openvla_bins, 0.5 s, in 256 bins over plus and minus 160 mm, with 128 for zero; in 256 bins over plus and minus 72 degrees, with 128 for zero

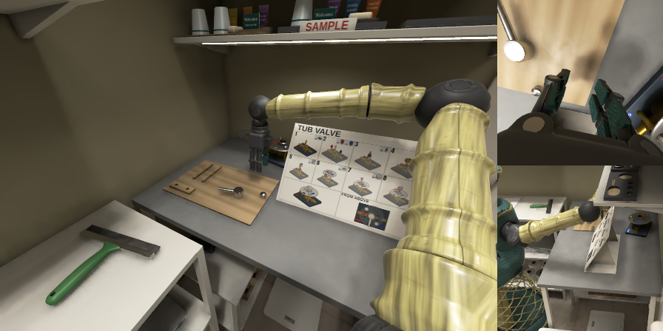R 43 -6 793, 0 85 52, 48 -46 75, 47. Base. Head -30 31. Camera 495, 0 -86 -52

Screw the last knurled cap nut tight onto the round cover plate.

135 187 79 128 96 108 106 128 128 128 128 128
